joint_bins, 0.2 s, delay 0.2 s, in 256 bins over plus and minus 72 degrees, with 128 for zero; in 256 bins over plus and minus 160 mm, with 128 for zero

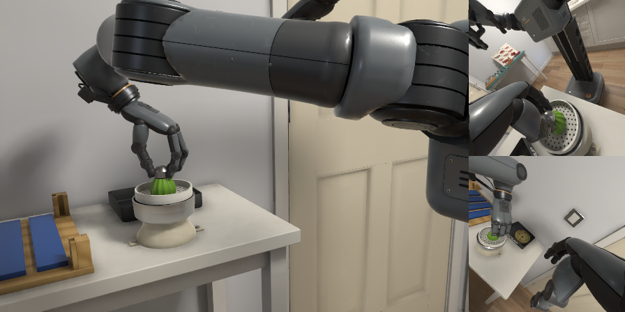R joints 123 45 -77 100 -88 88 -98, 429 88 313, 0 0 -100, 100 0 0, 75, tips 16 1 124, 28 92 125, 6 92 124, -13 40 66. L joints 84 70 -78 72 136 -99 -102, 561 310 137, -1 1 -100, 57 82 0, 18, tips 18 -32 123, 25 -66 124, 6 -67 124, -14 -62 121. Torso joints 616. Base. Camera -193 646 344, 81 -55 -22, -57 -82 -4

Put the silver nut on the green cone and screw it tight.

128 127 128 128 128 128 128 198 128 128 128 128 128 128 128 128 128 128 128 128 130 126 126 127 126 124 119 61 128 130 128 128 126 128 128 126 128 128 126 128 128 128 128 128
